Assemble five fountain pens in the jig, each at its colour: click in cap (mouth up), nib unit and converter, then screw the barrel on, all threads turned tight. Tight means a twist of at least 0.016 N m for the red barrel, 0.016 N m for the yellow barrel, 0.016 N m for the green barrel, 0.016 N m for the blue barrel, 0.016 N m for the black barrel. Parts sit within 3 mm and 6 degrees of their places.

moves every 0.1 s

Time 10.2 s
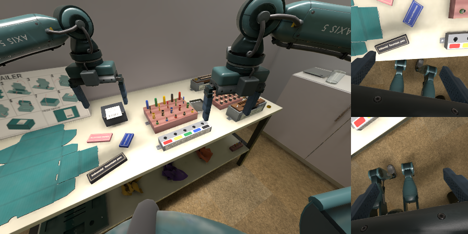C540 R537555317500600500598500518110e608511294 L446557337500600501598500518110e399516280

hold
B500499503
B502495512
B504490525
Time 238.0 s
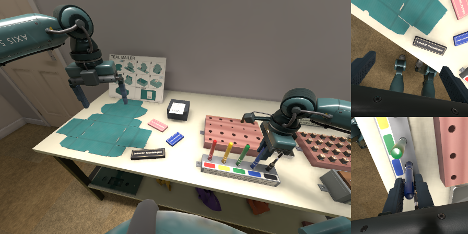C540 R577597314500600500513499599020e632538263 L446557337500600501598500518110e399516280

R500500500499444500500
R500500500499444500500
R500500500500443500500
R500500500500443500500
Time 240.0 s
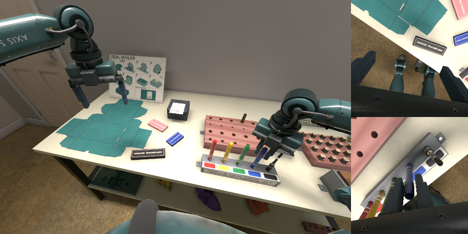C540 R577597314500600501578501438020e632539262 L446557337500600501598500518110e399516280

R500500500499444500500
R500500500500444500500
R500500500500443500500
R500500500499443499500
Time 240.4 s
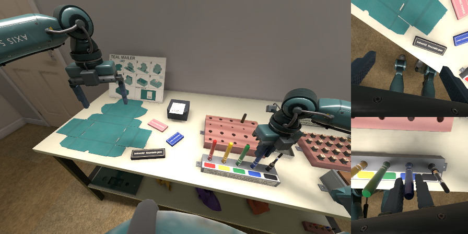C540 R577597314499600501599501516020e632539262 L446557337500600501598500518110e399516280

R500500500499447499500
R500500500500466500500
hold
hold
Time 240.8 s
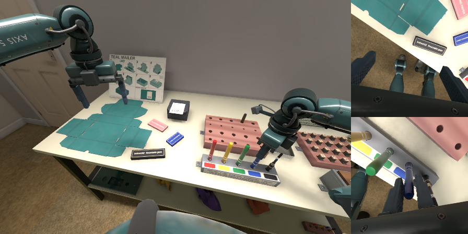C540 R577597314500600501578500562020e632539262 L446557337500600501598500518110e399516280

R500500500500500500480
hold
hold
hold
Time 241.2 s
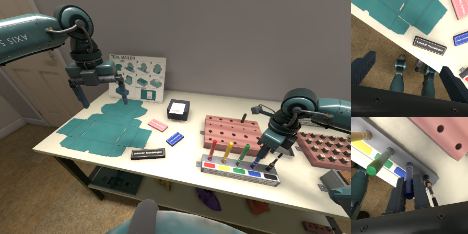C540 R577597314500600500578500562013e632539262 L446557337500600501598500518110e399516280

R500500500500504500500
R500500500500524500500
R500500500500544500500
R500500500500554500500
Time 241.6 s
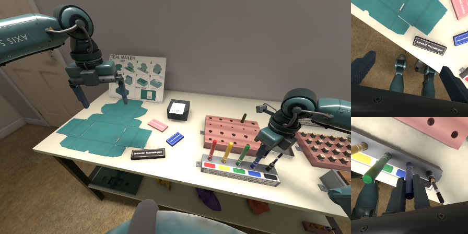C540 R577597314499600500594500533013e632539262 L446557337500600501598500518110e399516280

R500500501501556500500
R500500501501557500500
R501500501501557500500
R501500501501557500500
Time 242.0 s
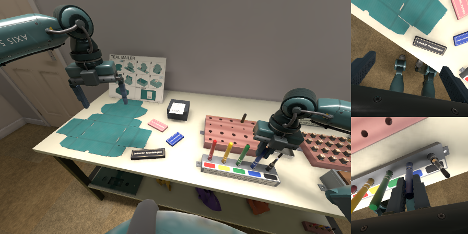C540 R577597314499600500588501453013e632539262 L446557337500600501598500518110e399516280

R501500501501557500500
R501500501501557499500
R501500501501557499500
R501500501501557499500
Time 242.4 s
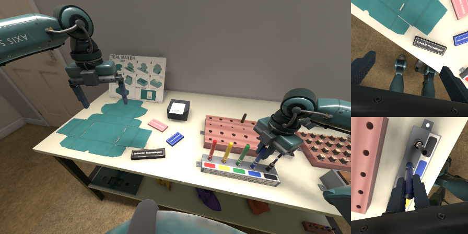C540 R577597314500600500524500403013e632539262 L446557337500600501598500518110e399516280

R501500501501557499500
R501500501502556499500
R501500500502556499500
R501500501501557499500
